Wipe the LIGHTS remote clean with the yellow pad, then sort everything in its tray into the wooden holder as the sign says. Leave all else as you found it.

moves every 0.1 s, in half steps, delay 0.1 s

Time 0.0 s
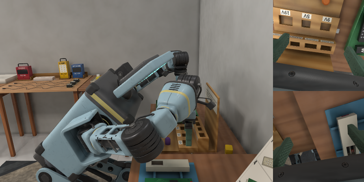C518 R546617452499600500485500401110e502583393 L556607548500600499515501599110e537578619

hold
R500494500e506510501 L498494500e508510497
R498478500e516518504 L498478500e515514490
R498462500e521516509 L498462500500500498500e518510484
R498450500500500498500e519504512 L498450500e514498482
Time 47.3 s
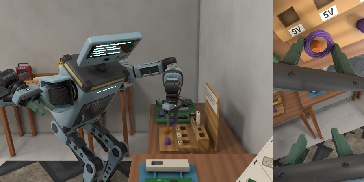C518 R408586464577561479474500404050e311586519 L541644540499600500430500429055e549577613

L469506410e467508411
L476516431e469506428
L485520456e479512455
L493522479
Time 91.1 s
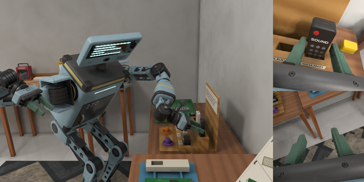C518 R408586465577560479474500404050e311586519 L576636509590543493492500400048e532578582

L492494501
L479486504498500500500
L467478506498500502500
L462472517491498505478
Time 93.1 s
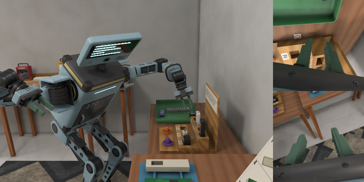C518 R408586465577560479474500403050e311586519 L580640590521591463596474491026e540587684

L539516563487468541500
L525510543493480527500
L510504519497492512500
L501500504500498502500
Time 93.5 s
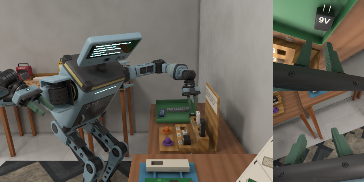C518 R408586465577560479474500404050e311586519 L587643602505590457599500512026e538588687

hold
hold
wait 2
L500502498
hold
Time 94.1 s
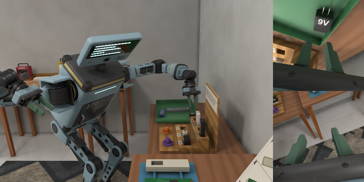C518 R408586465577560479474500404050e311586519 L587643602505590458599500512026e538588687

hold
hold
L500520500500498500489
L500540498
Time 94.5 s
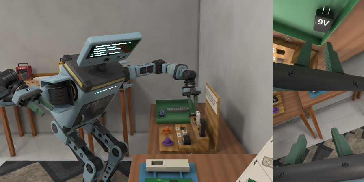C518 R408586465577560479474500404050e311586519 L587645602505590458599500513019e538589687

L502548498500498500500
L502542498
L500526498500498500500
hold
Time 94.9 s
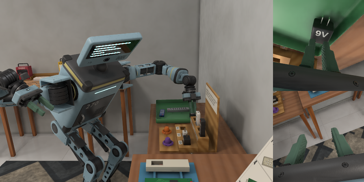C518 R408586465577560479474500404050e311586519 L587654602506591458599500514015e539590686

hold
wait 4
L502502500
L502504500
L500506500
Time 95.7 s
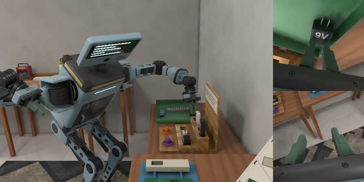C518 R408586465577560479474500404050e311586519 L588654601506591458599500514015e539590686

hold
L498504500
L494504501
L490504503
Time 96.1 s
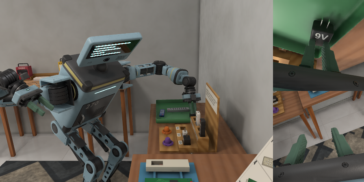C518 R408586465577560479474500404050e311586519 L587654601506590458599500514015e539591686

L485504504502502500500
L481504504
L479504504
L481504504
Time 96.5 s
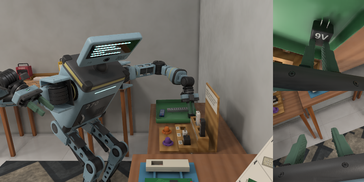C518 R408586465577560479474500404050e311586519 L583654602506591458599500514015e537591688

L483504504500502500500
L488504503
L492504503
hold
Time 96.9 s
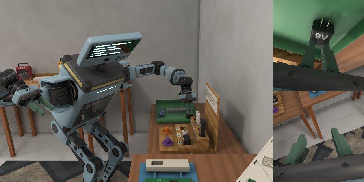C518 R408586465577560479474500404050e311586519 L581654602506590458599499513015e536591689

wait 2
L498500502
L498496502500500502540
L500490502496500501540
L501486504492500499540
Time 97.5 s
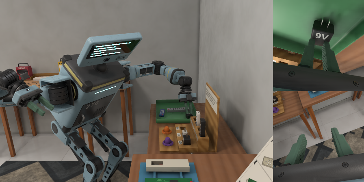C518 R408586464577560479474500404050e311586519 L581653603505590457599500513031e536591690

L501486506486502498528
L499486508480502500500
L499486510478500499500
L501488510478500497500
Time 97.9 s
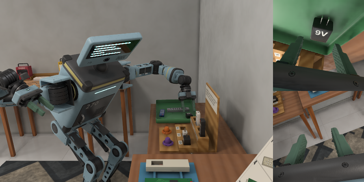C518 R408586465577560479474500404050e311586519 L581650605506584445599501512059e531591695

L499490508482500498500
L499492508486500500500
L500496504492502501500
hold
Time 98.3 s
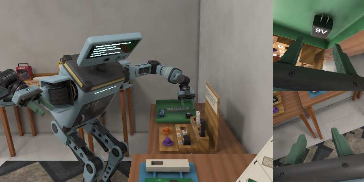C518 R408586465577560479474500404050e311586519 L581648606506577437599501511059e528591698

L500500500
hold
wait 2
L500516500498500498500
L500532500
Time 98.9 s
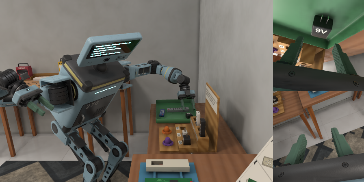C518 R408586464577560479474500404050e311586519 L581650606507577436599501511059e528591698

L500538500
L500538500
L500534500
L500526500
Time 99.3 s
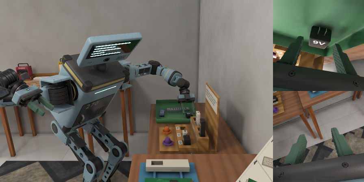C518 R408586464577560479474500404050e311586519 L581657606507577436599501511059e529592697

L500514500
hold
hold
L500500500500498500468
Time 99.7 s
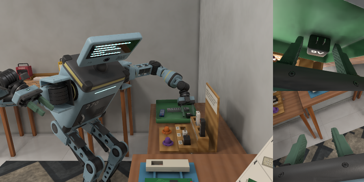C518 R408586465577560479474500404050e311586519 L581660606507577436599500511059e529592697

hold
hold
hold
hold
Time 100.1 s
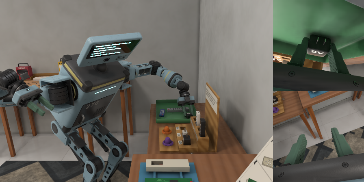C518 R408586465577560479474500404050e311586519 L581660606507577436599500512038e529592697

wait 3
L500478500
L500456498500502498500
L495444493503506492500
L489442489506508485500
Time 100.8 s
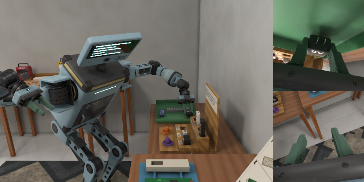C518 R408586465577560479474500404050e311586519 L580652606508577437599498510038e528592698

L478450481511516473500
L469462472519524462500
L460476463526532453500
L455484456531538445500
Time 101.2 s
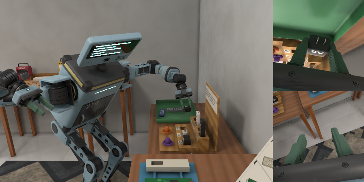C518 R408586465577560479474500404050e311586519 L574643600520581445595471490038e528591698

L455490454535540444500
L462490451539540446500
L471494444541540449500e561488427
L479496439544540451500e568482408
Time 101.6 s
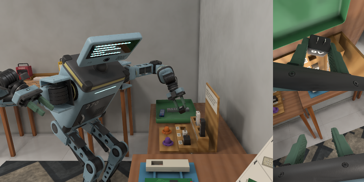C518 R408586465577561479474500404050e311586519 L565642590537583459572446456038e538590687

L490496436548540452500e566486387
L494500433550540454500e560492376
L497502429552538458500e551484367
L497502429555536460500e538480358
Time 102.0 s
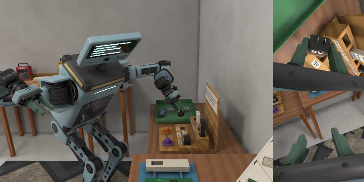C518 R408586465577561479474500404050e311586519 L563642575556579475533451419038e551587660

L496500431555534462500e522478358
L494502435555532466500
L494510447545526475500
L497516459534518482500
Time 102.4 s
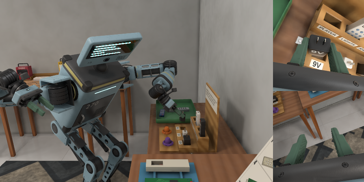C518 R408586464577561479474500404050e311586519 L562643559573568491498488401038e554583631

L497522475522512489500
L497524488511506493500
L499514496504502499500
hold
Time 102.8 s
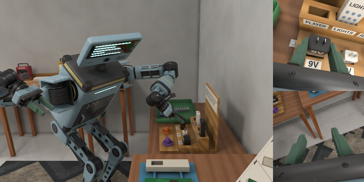C518 R408586465577561479474500404050e311586519 L561647556577564494492500400038e553585623

L500500500
L500500500500500500500
hold
L502506500
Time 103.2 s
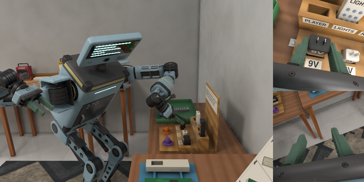C518 R408586464577560479474500404050e311586519 L561647556576564494492500400038e553585623

L502514500
L502520500498500498500
L500522498
L500524500
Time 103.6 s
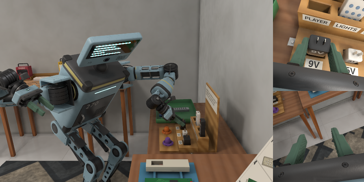C518 R408586465577560479474500404050e311586519 L562651556577564493492499400038e553587623

L500522500
hold
L500504500
hold
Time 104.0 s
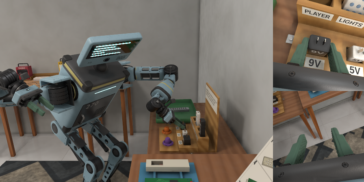C518 R408586465577560479474500404050e311586519 L562654556577564493492499400038e553589622

hold
L500500500500500500510
hold
hold
hold
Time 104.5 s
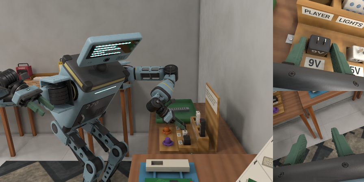C518 R408586465577560479474500404050e311586519 L562654556577564493492499400048e553589622

L498498502
L494492501
L488486501
L477476503502500500500e499480494
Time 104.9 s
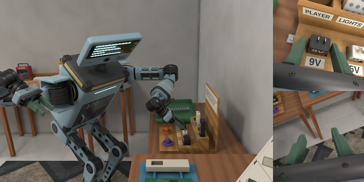C518 R408586465577560479474500404050e311586519 L560652556577564493492499400048e553588622

L469468508506502503500
L463466520517508506500
L464472532529512512500
L470482547542520519500
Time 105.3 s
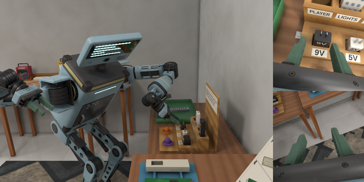C518 R408586465577560479474500404050e311586519 L553646560573568497486511402048e553582622

L475494559555528525500
L477500570561534530500
L477504574562536534500
L479504574562538538500
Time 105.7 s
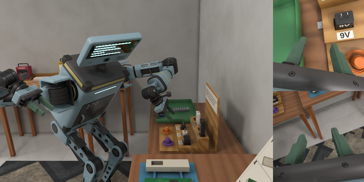C518 R408586465577560479474500404050e311586519 L547645577556581517453548426048e553577630

L479502572559540542500e500484536
L479502572555542545500e499482540
L477502574552544549500
L477502574550544551500
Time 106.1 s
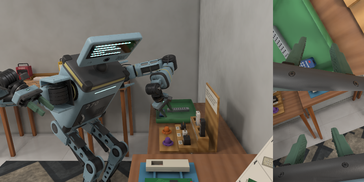C518 R408586464577560479474500404050e311586519 L543646591538586534421550463048e553574639

L477504572546542552500
L478508568542540554500
L476512562538538553500
L480512552531532546500
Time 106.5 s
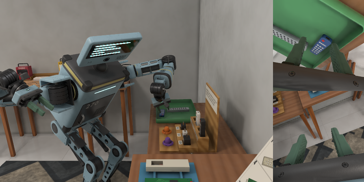C518 R408586465577560479474500404050e311586519 L537647606518583553402519503048e553577646

L483510540522526537500e500508514
L489506521511514522500
L497502506
hold
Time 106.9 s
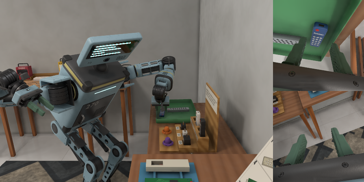C518 R408586464577560479474500404050e311586519 L535649612510580560401500516048e553578648

L500500500500500500500
L500500500500500500497
L502504502
L501506504
L501508506
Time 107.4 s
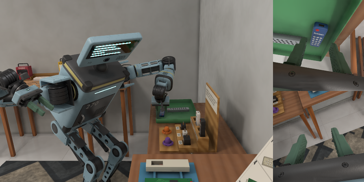C518 R408586464577560479474500404050e311586519 L535649612510580560401500516045e553579648

L503512508
L503518512
L502522516
L504528521
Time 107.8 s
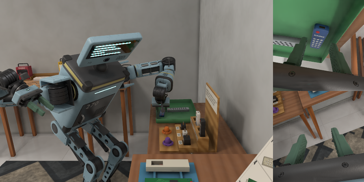C518 R408586464577560479474500404050e311586519 L536653614510580560401500516045e553581651

L505532523
L503530523
L502524518
L501514510
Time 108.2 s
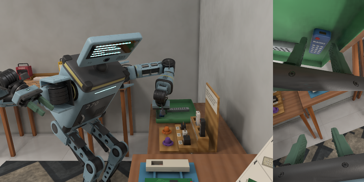C518 R408586465577560479474500404050e311586519 L537659619510580560401500516045e552584654

hold
hold
L502500500500500500476
hold
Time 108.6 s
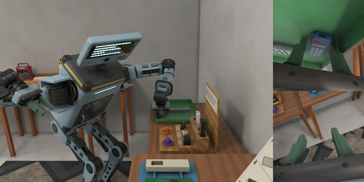C518 R408586464577560479474500404050e311586519 L537660620510580560401500516045e552585655

L500500500
hold
hold
hold
L500476500
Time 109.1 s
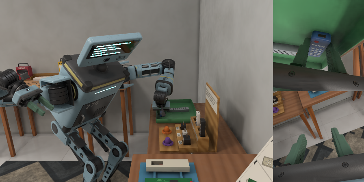C518 R408586465577560479474500404050e311586519 L537660620510580560401500516033e552585655

L498452498e497472512
L496436487497496494500e496464501
L489428472494492485500e499460492
L482426451487486476500e499458472
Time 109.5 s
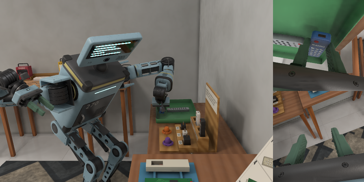C518 R408586465577560479474500404050e311586519 L536649618512581558401504514033e551578655

L476428435482478468500e500454448
L470432418475472459500e497444425
L469438406469468454500e491440410
L480442399467468456500e485444411
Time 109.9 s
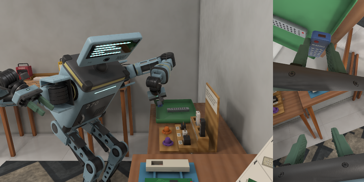C518 R408586465577561479474500404050e311586519 L530633602525584547405531494033e551566640

L497446395465466457500e478448417
L515454391461466457500e477456427
L532460389459468459500e478468437
L546466389456468462500e479478445
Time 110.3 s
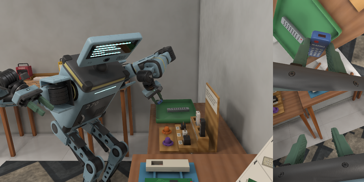C518 R408586465577560479474500404050e311586519 L531622578542584533426553459033e546556623

L560470392454468462500e482484453
L571478398454468464500e487494460
L580486403452470466500e490502465
L592494409450472468500
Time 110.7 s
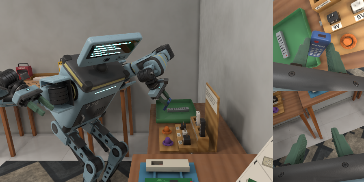C518 R408586465577561479474500404050e311586519 L544616555559579517455549426033e542554613

L597496413447472469500
L599498417447474471500
L594502421449478474500e501528472
L581510433456482479500e501530474
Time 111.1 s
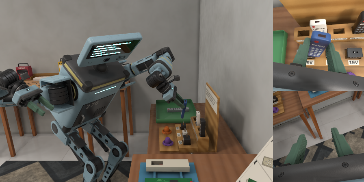C518 R408586465577561479474500404050e311586519 L564615536573568502481522404033e542560607

L561518449466486484500e501532476
L540526471479492491500e504528486
L522524487489496495500e503518492
L511514495
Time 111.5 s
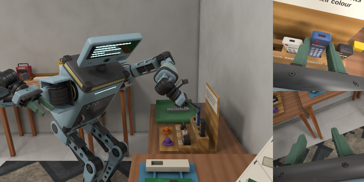C518 R408586464577560479474500404050e311586519 L576619526579561494492502400033e543565603

L504508500
hold
hold
hold
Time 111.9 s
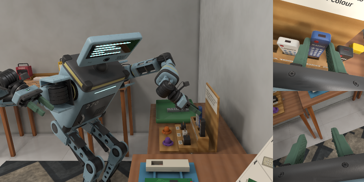C518 R408586464577560479474500404050e311586519 L576620525580560494492501400033e543566602

hold
hold
L502500502
hold
L500500500
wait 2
L500508500
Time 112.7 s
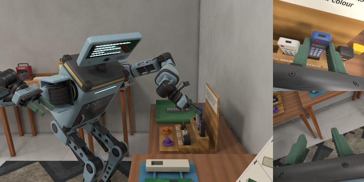C518 R408586464577560479474500404050e311586519 L577620525580560494492501400033e543566603

L500518500498502502500
L500528498
L500538500500500500500
L500550500
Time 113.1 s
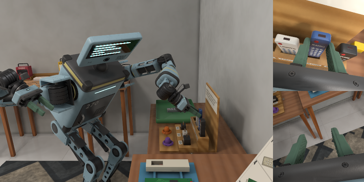C518 R408586465577560479474500404050e311586519 L577626525579560493492500400033e544569602

L500554500
L500548500
L500536500
L500518500
